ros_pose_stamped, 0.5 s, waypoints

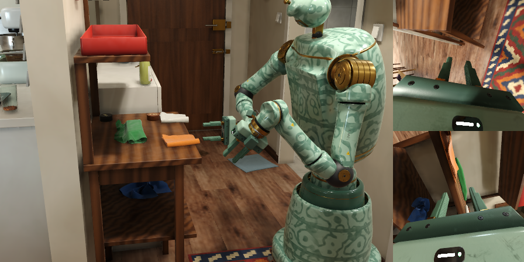R 506 -153 789, 100 0 0, 0 -2 100, 49. L 491 179 811, 57 -28 -77, -79 4 -61, 31. Base. Camera 848 1419 1324, -18 -93 -31, -98 19 0
right_pose: {position: {x: 0.5055, y: -0.1531, z: 0.7885}, orientation: {x: 0.504, y: 0.495, z: 0.506, w: 0.495}}
right_gripper: {position: 0.0494}
left_pose: {position: {x: 0.4911, y: 0.1793, z: 0.8113}, orientation: {x: -0.616, y: 0.710, z: -0.314, w: 0.132}}
left_gripper: {position: 0.0307}
base: {forward: 0.0000, left: 0.0000, turn_left: 0.000}

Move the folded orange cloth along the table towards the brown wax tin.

right_pose: {position: {x: 0.5084, y: -0.1111, z: 0.7856}, orientation: {x: 0.504, y: 0.496, z: 0.506, w: 0.495}}
left_pose: {position: {x: 0.4883, y: 0.2022, z: 0.7737}, orientation: {x: -0.612, y: 0.665, z: -0.401, w: -0.150}}
base: {forward: 0.0000, left: -0.0001, turn_left: 0.000}
